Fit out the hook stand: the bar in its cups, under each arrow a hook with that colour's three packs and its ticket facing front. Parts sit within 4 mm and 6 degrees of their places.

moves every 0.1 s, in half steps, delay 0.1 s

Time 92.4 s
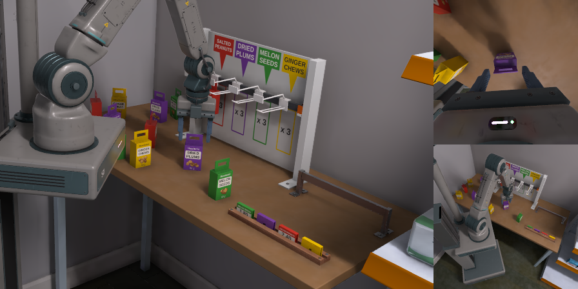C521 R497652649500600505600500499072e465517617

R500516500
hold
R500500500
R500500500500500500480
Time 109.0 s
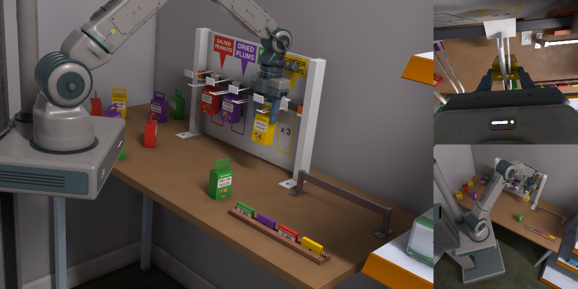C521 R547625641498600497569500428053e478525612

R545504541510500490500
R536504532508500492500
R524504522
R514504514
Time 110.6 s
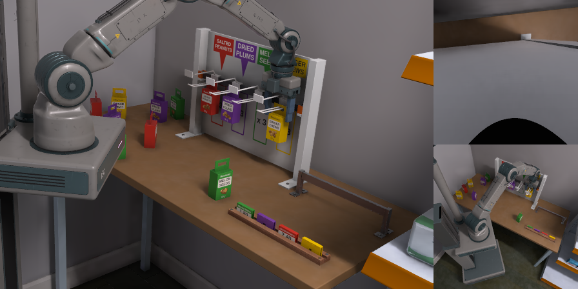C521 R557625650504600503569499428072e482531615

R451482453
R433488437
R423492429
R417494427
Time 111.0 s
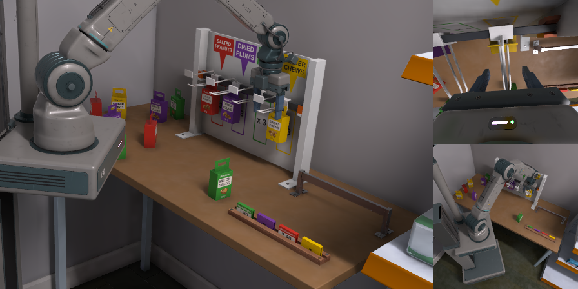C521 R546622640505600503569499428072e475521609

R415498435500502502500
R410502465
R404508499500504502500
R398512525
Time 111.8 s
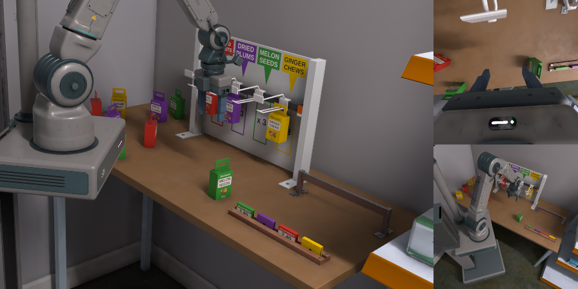C521 R505625637505600503566499425072e452504602

R396516537500504502500
R396516537500504500500
R396516537500504500500
R396514537500504502500
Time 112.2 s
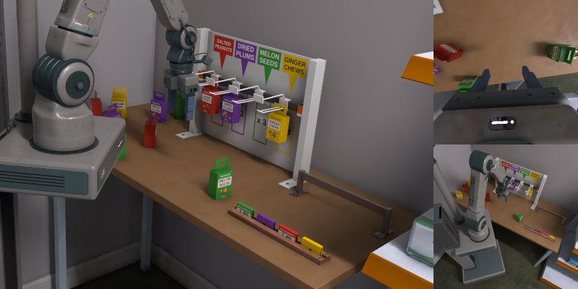C521 R483629645505600503563499423072e442501604

R396516535500504502500
R396516535500504500500
R396516537500504500500
R396516537500506502500e454502529
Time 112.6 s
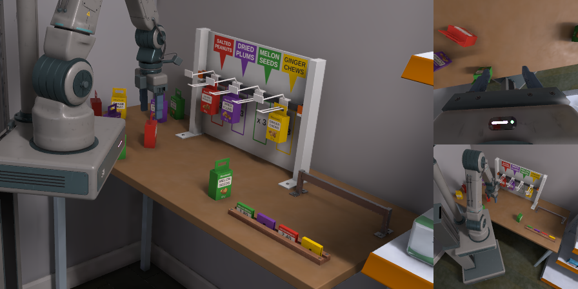C521 R457633654505600503561499420072e432501610

R400516535
R408518531502504500500
R424524525
R454528517500502500500
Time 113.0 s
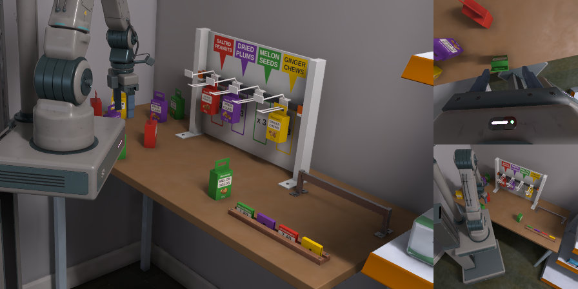C521 R440636660505600503558499419072e424502615

R482530508
R496520502
hold
hold
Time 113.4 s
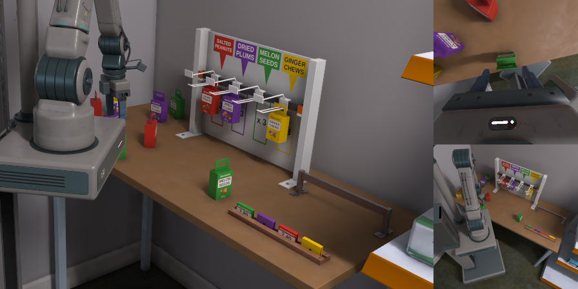C521 R435641662505600503558499418072e422505621

hold
hold
R500512498
R500528496500498502500
R500548496
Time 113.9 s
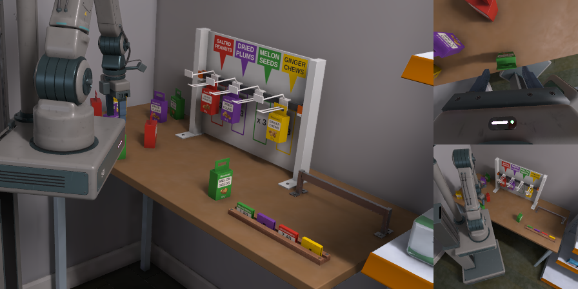C521 R435642662505600503558499418072e422505622

R500560498502498500500
R498552498502498500500
R498534498
R500516498
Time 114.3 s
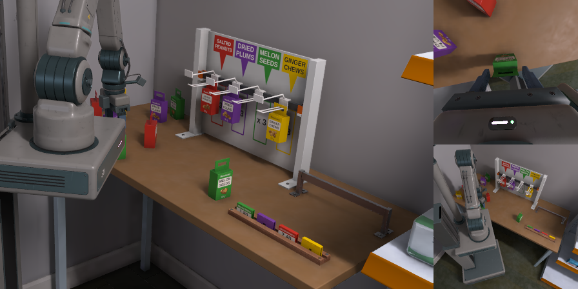C521 R435653662504600503559500419072e425511632

hold
R500500500
R500500500500500500480
hold
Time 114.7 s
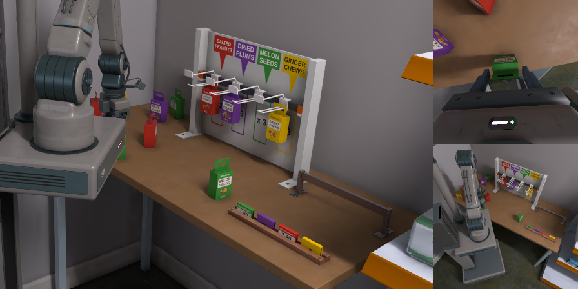C521 R435655661504600504559501419072e425513634

hold
hold
hold
hold
R500486500
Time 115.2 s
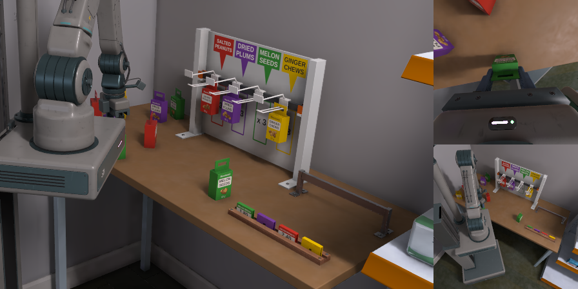C521 R435655661504600504559500419053e425513634

R500468500
R500440498
R500416498
R502400500
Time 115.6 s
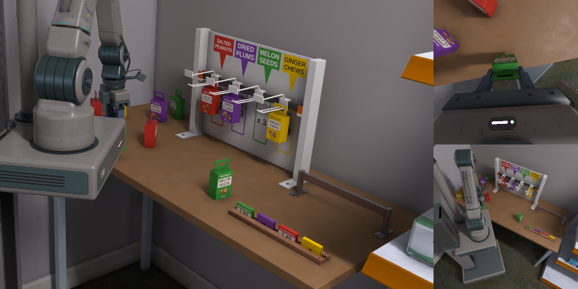C521 R435646661504600504559501419053e424508627

R504396500
R510406498
R524422496498498500500
R552450491498496502500
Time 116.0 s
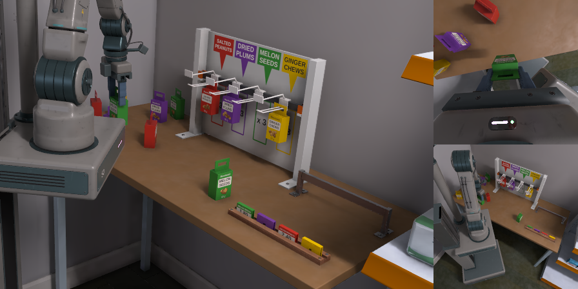C521 R438623661504600503559500420053e421498603

R578478485498496502500
R596496483498496502500
R604502481498494502500
R606502481498494502500
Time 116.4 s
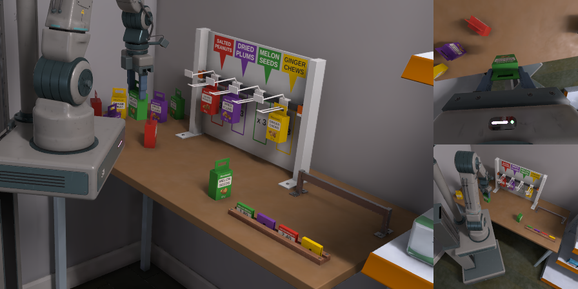C521 R454620658502600502562500421053e425497602

R606502481498494502500
R604502481498494502500
R606504481498494500500
R606502479498494500500
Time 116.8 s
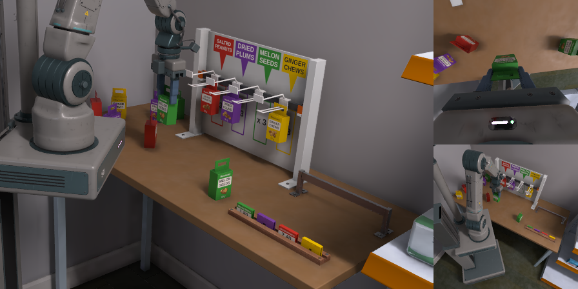C521 R477621653500600501565501424053e434500605

R606502481498494502500e548520523
R606504483498496502500
R604508485498496500500
R600512487
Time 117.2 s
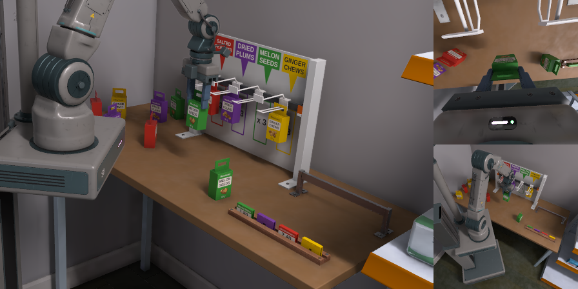C521 R499621649499600500568501427053e445504610

R592514491500498500500
R568512497
R542508499
R518502500
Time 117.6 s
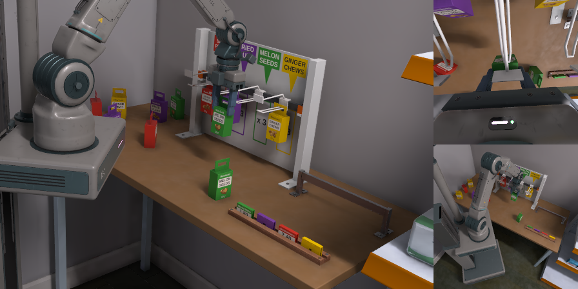C521 R517624647498600499569501428053e457511613

hold
hold
hold
hold
R506498506496500502500
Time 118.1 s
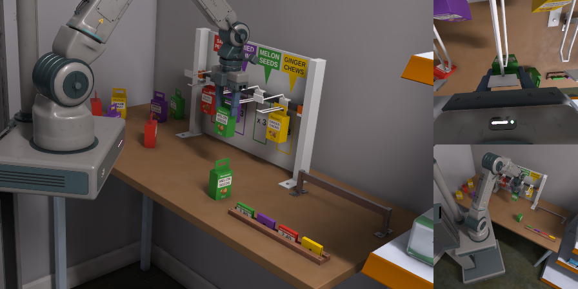C521 R518624647499600499569500428053e459512614

R510498512494500504500
R514500516492500506500
R516500516492500506500
R518502516
